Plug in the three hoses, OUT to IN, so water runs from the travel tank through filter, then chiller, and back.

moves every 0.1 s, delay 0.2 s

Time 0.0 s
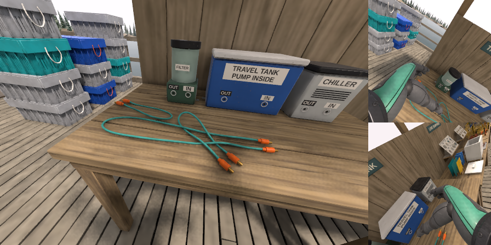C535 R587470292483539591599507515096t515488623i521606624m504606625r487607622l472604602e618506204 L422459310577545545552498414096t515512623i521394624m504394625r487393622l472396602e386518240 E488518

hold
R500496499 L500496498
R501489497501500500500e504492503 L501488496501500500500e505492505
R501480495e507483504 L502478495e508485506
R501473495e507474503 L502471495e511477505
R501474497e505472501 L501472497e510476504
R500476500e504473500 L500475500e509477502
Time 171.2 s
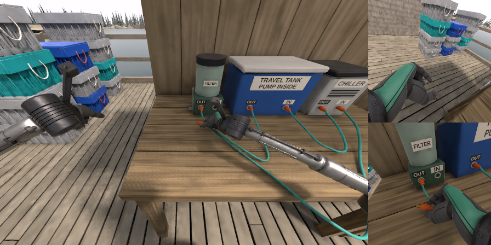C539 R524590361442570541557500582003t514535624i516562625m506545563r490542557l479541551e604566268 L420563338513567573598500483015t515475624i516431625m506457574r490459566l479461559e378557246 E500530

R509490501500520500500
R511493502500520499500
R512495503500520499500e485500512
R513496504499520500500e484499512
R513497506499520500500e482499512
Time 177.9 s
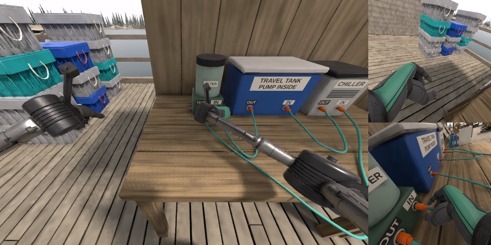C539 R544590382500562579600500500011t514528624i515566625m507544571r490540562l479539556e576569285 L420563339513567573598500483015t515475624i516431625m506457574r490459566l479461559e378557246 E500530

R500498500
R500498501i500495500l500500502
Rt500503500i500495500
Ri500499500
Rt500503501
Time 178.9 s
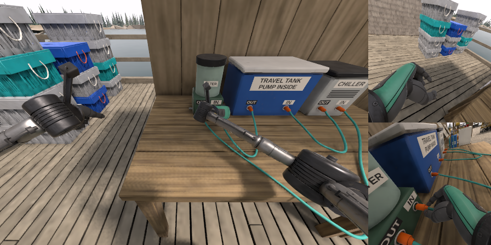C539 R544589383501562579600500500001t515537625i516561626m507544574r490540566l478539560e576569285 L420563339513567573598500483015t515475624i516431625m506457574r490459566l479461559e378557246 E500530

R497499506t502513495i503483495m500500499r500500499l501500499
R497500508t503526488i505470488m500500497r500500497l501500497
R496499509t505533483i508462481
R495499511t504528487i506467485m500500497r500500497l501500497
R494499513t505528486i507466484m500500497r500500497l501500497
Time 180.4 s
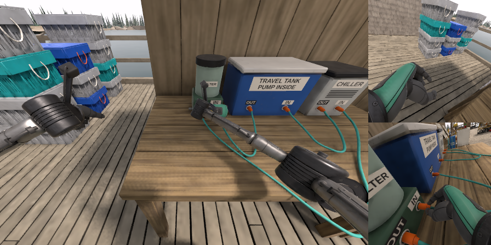C539 R542589386503562578600499497000t513542623i515564627m507544568r490541560l479540555e571568288 L420563339513567573598500483015t515475624i516431625m506457574r490459566l479461559e378557247 E500530

hold
R494501512
hold
hold
hold
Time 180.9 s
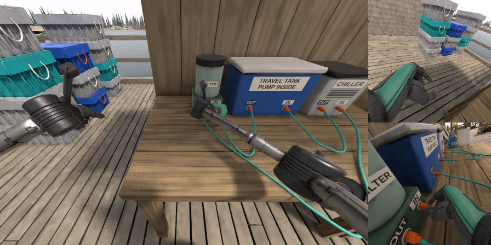C539 R542589387503562578600499497000t514543623i515565627m507544570r490541562l478540556e570568288 L420563339513567573598500483015t515475624i516431625m506457574r490459566l479461559e378557247 E500530

R496501506
R498500502500499500500
R499500499
R500500497500500500500
R499499497
Rt500506498i502485496
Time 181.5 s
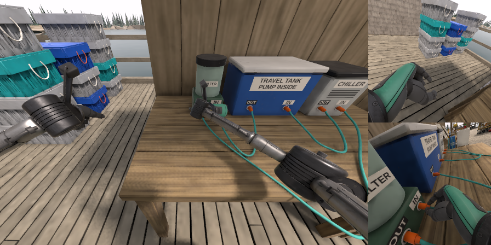C539 R542588385503562578600499497000t515543623i515564627m507544570r490541562l478540556e571568287 L420563339513567573598500483015t515475624i516431625m506457574r490459566l479461559e378557246 E500530

R498499498t500508498i502485496
Rt501509497i503484495m500500499
Rt501510497i503483495r500500499l501500499
Rt500508497i502485495l501500500
Rt500498499i501494497m500500502r500500501l501500501
Rt500488500i500503499m500499504r500499503l500499503
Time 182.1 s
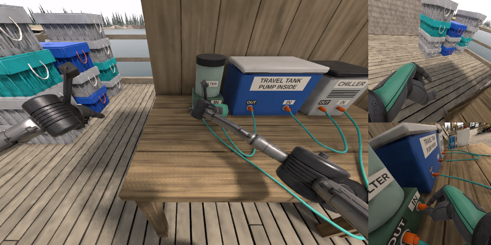C539 R543588385503562578600499497000t516541624i516561626m507544569r490541562l479540556e572568286 L420563339513567573598500483015t515475624i516431625m506457574r490459566l479461559e378557246 E500530

Rt500485500i500507499
Rt499487501i499507500m499500502r500500502l500500502
Ri499505500m499500501r500500502
Ri500502500
Ri500499500m500500501r500500501
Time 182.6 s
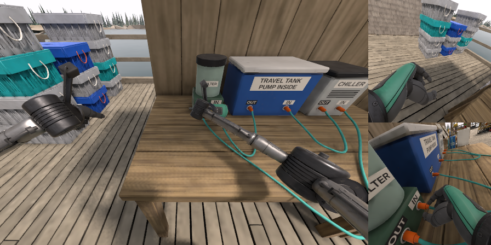C539 R542588385503562578600499497012t515528624i515567625m507543573r490540565l478539559e572568286 L420563339513567573598500483015t515475624i516431625m506457574r490459566l479461559e378557246 E500530

R501500499i500499500
hold
R500499498
R500498497
R500494494
R501489490e508496500
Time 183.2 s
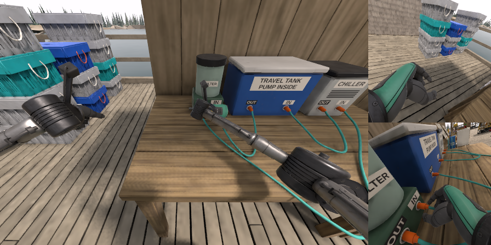C539 R542588384503562578600499497016t515525624i515568625m506543574r490540566l479539559e572568286 L420563339513567573598500483015t515475624i516431625m506457574r490459566l479461559e378557246 E500530

R502483484500499500500
R504478478500496500500
R508474472500493500500
R512471467500491500500
R516470463500488500500e544493480
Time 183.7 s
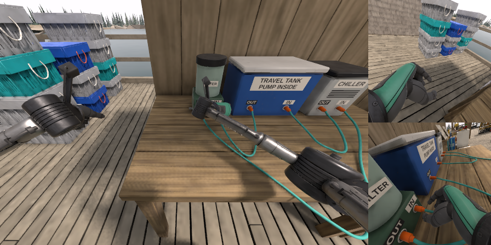C539 R543582378501562578600499500016t515525624i515568625m506543574r490540566l479539559e578567285 L420563339513567573598500482015t515475624i516431625m506457574r490459566l479461559e378557246 E500530

R518469460500485500500e549489474
R519470461499485500500e546488471
R516473466499487500500e539488472
R513480474500490500500
R508487482500493500500
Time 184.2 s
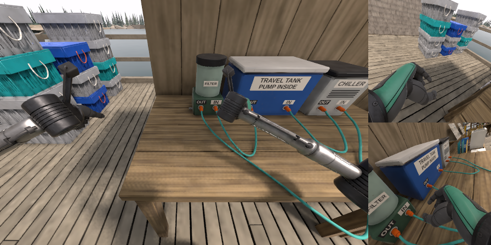C539 R549568361486562577598499518016t515525624i515568625m506543574r490540566l479539559e600564274 L420563339513567573598500482015t515475624i516431625m506457574r490459566l479461559e378557246 E500530

R505492490500496500500
R502496496500498500500
hold
hold
hold
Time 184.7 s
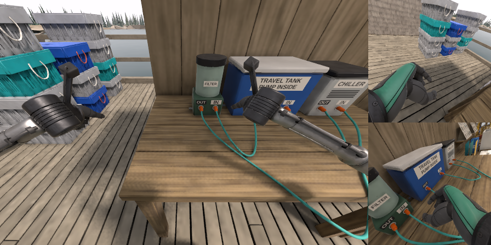C539 R553561351476562574595499532016t515525624i515568625m506543574r490540566l479539559e609560266 L420563339513567573598500482015t515475624i516431625m506457574r490459566l479461559e378557246 E500530

hold
hold
hold
hold
hold
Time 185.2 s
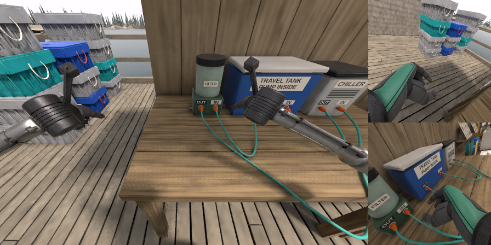C539 R553561351476562574595499532016t515525624i515568625m506543574r490540566l479539559e609560266 L420563339513567573598500483015t515475624i516431625m506457574r490459566l479461559e378557246 E500530

hold
hold
hold
hold
hold
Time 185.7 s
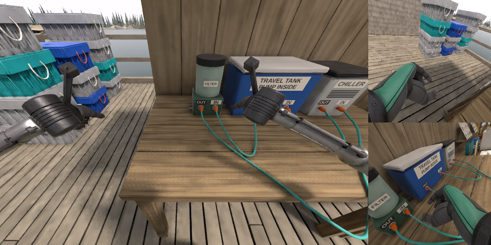C539 R553561351476562574595499532016t515525624i515568625m506543574r490540566l479539559e609560266 L420563339513567573598500483015t515475624i516431625m506457574r490459566l479461559e378557246 E500530

done
